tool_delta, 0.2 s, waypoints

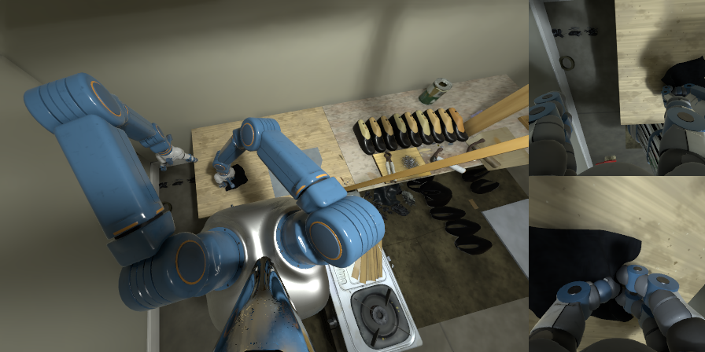R -214 916 326, -13 99 -8, -84 -15 -52, 0, tips 0 -8 110, 16 9 113, -16 9 113. L -401 744 358, 0 100 0, 98 0 21, 115, tips 0 72 116, 15 -71 117, -15 -71 117. Camera 946, 0 93 36, 100 0 0

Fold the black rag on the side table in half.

R500493477482500500500t500502498i500497499m500497499 L500500500
